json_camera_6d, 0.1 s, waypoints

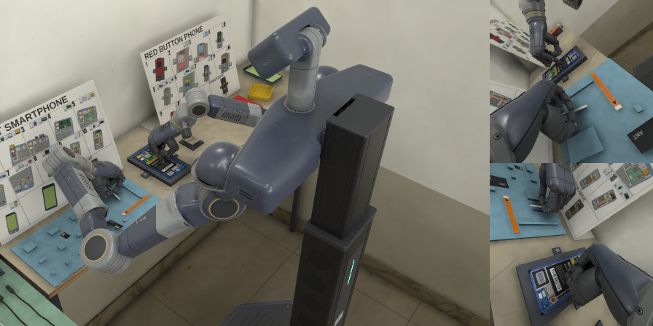R -260 -10 1630, -4 77 64, -100 -1 -5, 0, tips 21 44 80, 17 47 124, 6 44 74, -10 40 66, -22 39 60. L -388 90 1522, 1 72 69, -61 55 -56, 0, tips 17 -38 106, 19 -53 108, 7 -44 70, -10 -40 62, -21 -39 56. Base. Camera 1078, 4 -77 -64
{"right": {"position": [-0.260, -0.010, 1.630], "rotation": [0.034, 0.641, -0.767, -0.999, -0.007, -0.050], "gripper": 0.000, "thumb": [0.021, 0.044, 0.080], "index": [0.017, 0.047, 0.124], "middle": [0.006, 0.044, 0.074], "ring": [-0.010, 0.040, 0.066], "little": [-0.022, 0.039, 0.060]}, "left": {"position": [-0.388, 0.090, 1.522], "rotation": [0.790, 0.416, -0.450, -0.613, 0.553, -0.564], "gripper": 0.000, "thumb": [0.017, -0.038, 0.106], "index": [0.019, -0.053, 0.108], "middle": [0.007, -0.044, 0.070], "ring": [-0.010, -0.040, 0.062], "little": [-0.021, -0.039, 0.056]}, "base": [0.000, 0.000, 0.000]}

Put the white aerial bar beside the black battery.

{"right": {"position": [-0.260, -0.010, 1.631], "rotation": [0.042, 0.643, -0.764, -0.998, -0.001, -0.056], "gripper": 0.000, "thumb": [0.021, 0.045, 0.080], "index": [0.016, 0.050, 0.125], "middle": [0.006, 0.044, 0.074], "ring": [-0.010, 0.040, 0.066], "little": [-0.022, 0.039, 0.060]}, "left": {"position": [-0.389, 0.086, 1.519], "rotation": [0.794, 0.416, -0.444, -0.608, 0.558, -0.564], "gripper": 0.000, "thumb": [0.018, -0.042, 0.104], "index": [0.020, -0.049, 0.106], "middle": [0.007, -0.044, 0.069], "ring": [-0.010, -0.040, 0.061], "little": [-0.021, -0.039, 0.054]}, "base": [0.001, 0.000, 0.000]}
